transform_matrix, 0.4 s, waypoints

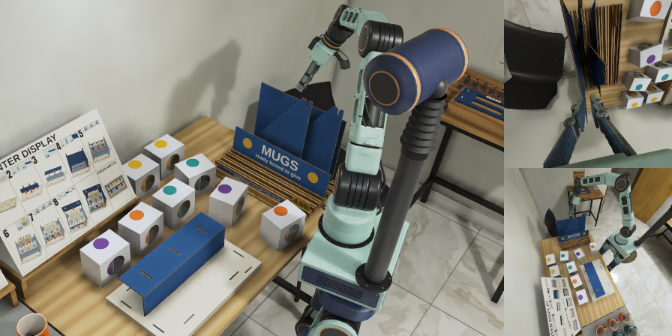R 342 -492 321, 36 1 -93, 11 99 5, 13. Base. Camera -108 1189 1388, 26 -72 -64, -91 -40 9
matrix: -0.926 0.108 0.361 0.342 0.118 0.993 0.007 -0.492 -0.358 0.049 -0.933 0.321; gripper: 0.013
base: 0.000 0.000 0.000

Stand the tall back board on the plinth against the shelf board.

matrix: -0.907 0.232 0.352 0.326 0.236 0.971 -0.032 -0.506 -0.349 0.054 -0.936 0.287
